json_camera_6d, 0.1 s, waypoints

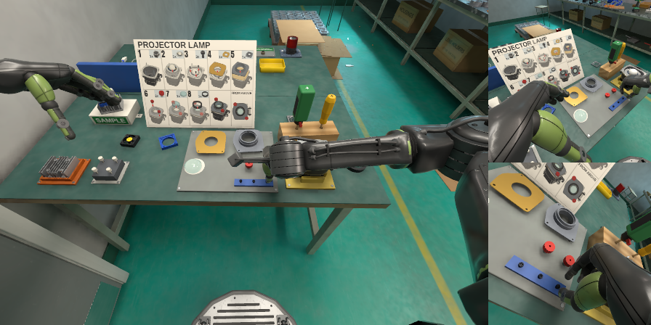R 71 36 623, 0 63 78, 3 -78 63, 6, tips 15 31 124, 16 62 125, 6 44 74, -10 40 66, -21 39 59. L -297 -95 418, 54 68 51, -35 72 -60, 96, tips 15 12 123, 21 -106 124, 4 -106 125, -13 -107 122, -28 -104 102. Base. Head -1 51. Camera 552, 0 -63 -78
{"right": {"position": [0.071, 0.036, 0.623], "rotation": [-1.000, -0.023, 0.021, 0.031, -0.775, 0.631], "gripper": 0.006, "thumb": [0.015, 0.031, 0.124], "index": [0.016, 0.062, 0.125], "middle": [0.006, 0.044, 0.074], "ring": [-0.010, 0.040, 0.066], "little": [-0.021, 0.039, 0.059]}, "left": {"position": [-0.297, -0.095, 0.418], "rotation": [0.768, -0.145, -0.623, -0.347, 0.723, -0.597], "gripper": 0.096, "thumb": [0.015, 0.012, 0.123], "index": [0.021, -0.106, 0.124], "middle": [0.004, -0.106, 0.125], "ring": [-0.013, -0.107, 0.122], "little": [-0.028, -0.104, 0.102]}, "base": [0.000, 0.000, 0.000], "head": [-0.015, 0.887]}

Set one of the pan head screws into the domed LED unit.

{"right": {"position": [0.071, 0.037, 0.624], "rotation": [-0.999, -0.031, 0.021, 0.037, -0.778, 0.627], "gripper": 0.006, "thumb": [0.015, 0.032, 0.125], "index": [0.015, 0.062, 0.126], "middle": [0.006, 0.043, 0.074], "ring": [-0.010, 0.041, 0.066], "little": [-0.021, 0.039, 0.059]}, "left": {"position": [-0.298, -0.094, 0.419], "rotation": [0.775, -0.140, -0.616, -0.346, 0.721, -0.600], "gripper": 0.096, "thumb": [0.015, 0.012, 0.123], "index": [0.021, -0.106, 0.124], "middle": [0.004, -0.106, 0.125], "ring": [-0.013, -0.107, 0.122], "little": [-0.028, -0.104, 0.102]}, "base": [0.000, 0.000, -0.001], "head": [-0.024, 0.885]}
